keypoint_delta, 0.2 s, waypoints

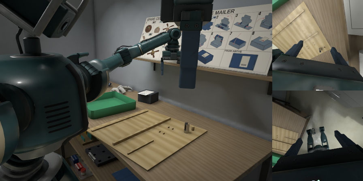R 83 53 311, 0 100 0, -24 0 -97, 110. L 200 191 1071, 0 100 0, 100 0 -3, 95. Base. Camera 477, 0 26 96, 100 -1 0

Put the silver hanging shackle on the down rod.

R500500500 L481523481459500493541500507 B500500500
